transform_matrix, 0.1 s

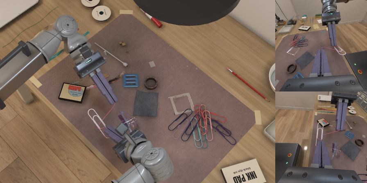R 614 -27 83, 5 78 -63, 100 -6 0, 1. L 679 29 110, -9 -85 -52, -99 10 0, 1. Camera 405 -339 1046, 33 32 -89, 71 -71 1
right matrix: 0.041 0.998 0.047 0.614 0.628 -0.062 0.776 -0.027 0.777 -0.003 -0.629 0.083; gripper: 0.001
left matrix: -0.055 -0.995 -0.087 0.679 -0.512 0.103 -0.852 0.029 0.857 -0.003 -0.515 0.110; gripper: 0.001

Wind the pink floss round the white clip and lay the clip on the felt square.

right matrix: 0.042 0.998 0.046 0.623 0.654 -0.062 0.754 -0.027 0.756 -0.002 -0.655 0.077; gripper: 0.003
left matrix: -0.010 -1.000 -0.015 0.645 -0.442 0.018 -0.897 0.036 0.897 -0.002 -0.442 0.128; gripper: 0.005
